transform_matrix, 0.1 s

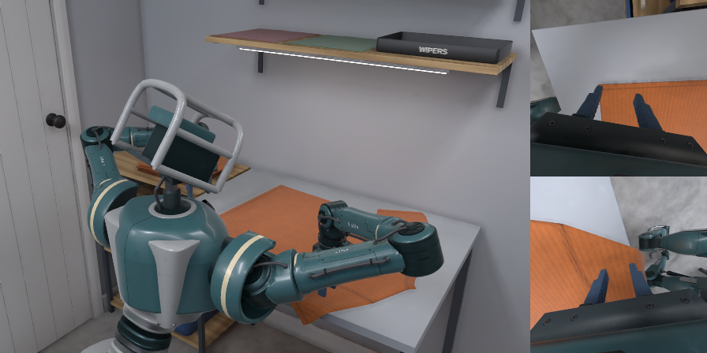R 337 -220 849, -1 1 -100, -100 0 1, 38. L 423 337 920, 7 13 -99, 97 -25 4, 55. Base. Camera -613 -770 1601, 72 58 -38, 63 -77 2
right matrix: 0.000 -1.000 -0.008 0.337 -1.000 0.000 0.010 -0.220 -0.010 0.008 -1.000 0.849; gripper: 0.038
left matrix: 0.238 0.969 0.071 0.423 0.961 -0.245 0.131 0.337 0.144 0.037 -0.989 0.920; gripper: 0.055
base: 0.000 0.000 0.000

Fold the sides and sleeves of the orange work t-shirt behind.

right matrix: 0.000 -1.000 -0.007 0.335 -1.000 0.000 0.011 -0.220 -0.011 0.007 -1.000 0.846
left matrix: 0.147 0.989 0.034 0.414 0.986 -0.149 0.076 0.325 0.080 0.022 -0.997 0.891; gripper: 0.047
